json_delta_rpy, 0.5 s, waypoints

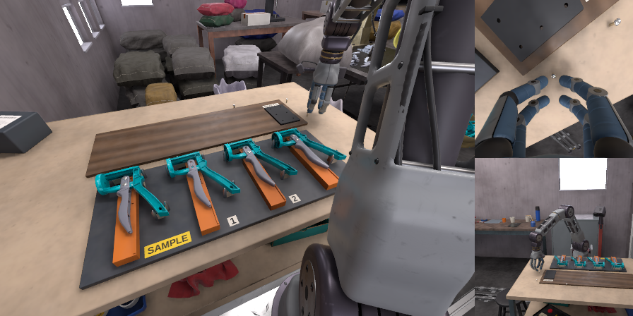R 795 -319 40, 0 -1 -100, 81 -58 1, 16, tips 18 -16 147, 18 16 147, -18 16 146, -18 -16 146. Base. Head -22 42. Camera 327 159 359, 69 -27 -68, -37 -93 0

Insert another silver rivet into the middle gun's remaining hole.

{"arm": {"position": {"x": 1.2, "y": 2.3, "z": -16.9}, "thumb": {"thumb_x": 0.0, "thumb_y": -0.8, "thumb_z": 0.0}, "index": {"index_x": 0.0, "index_y": 0.1, "index_z": 0.0}, "middle": {"middle_x": 0.0, "middle_y": 0.1, "middle_z": 0.0}, "ring": {"ring_x": 0.0, "ring_y": -0.1, "ring_z": 0.0}}, "base": {"forward": 0.0, "left": -0.3, "turn_left": 0.0}}
